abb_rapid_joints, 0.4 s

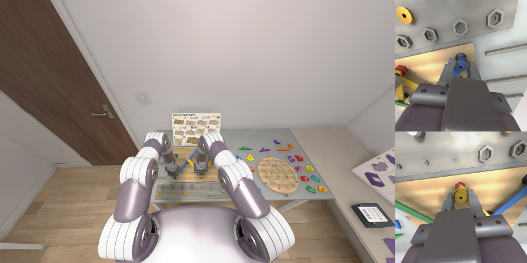R joints -23 81 1 86 1 11 -162, 442 -29 58, 1 1 -100, -7 100 1, 35. L joints -4 69 26 77 0 8 161, 439 160 46, 0 0 -100, 39 92 0, 35. Torso joints 895. Base. Camera 24 -1 978, 67 -1 -74, -2 -100 0
T_ROB_R: MoveAbsJ [-22.6,81.0,0.6,86.3,0.8,11.4,-162.2], vmax, fine, tool0;
T_ROB_R: g_MoveTo 35.3;
T_ROB_L: MoveAbsJ [-4.4,69.4,25.5,77.0,0.3,7.7,161.2], vmax, fine, tool0;
T_ROB_L: g_MoveTo 35.3;
Set_torso [895.0];
Set_base [0.0,0.0,0.0];

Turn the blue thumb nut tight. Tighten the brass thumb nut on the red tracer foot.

T_ROB_R: MoveAbsJ [-22.5,81.1,0.7,86.0,1.2,11.7,-164.9], vmax, fine, tool0;
T_ROB_L: MoveAbsJ [-4.3,69.4,25.6,77.0,1.2,7.7,162.1], vmax, fine, tool0;
